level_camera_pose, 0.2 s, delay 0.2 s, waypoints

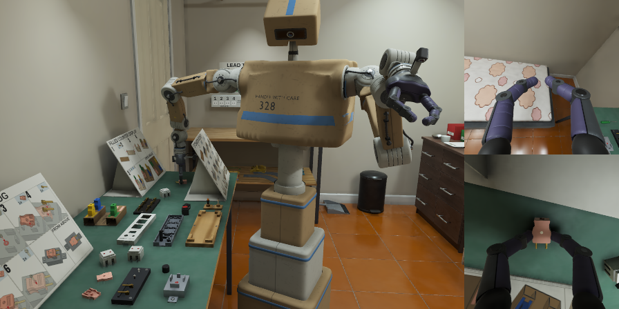R -267 567 1753, 0 100 0, 15 0 -99, 25, tips 0 -21 145, 0 20 145. L 359 94 677, -18 44 -88, -97 -22 9, 11, tips 0 14 146, 0 -14 146. Base. Camera 587, 0 24 97, 100 0 0
R433642688500600500515500401025t500500500i500500500 L590523419482544412403478509011t500500500i500500500 B500500500

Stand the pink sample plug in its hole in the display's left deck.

R433640688500600500568500427010t500520492i500471487 L590524419482543412403478509011
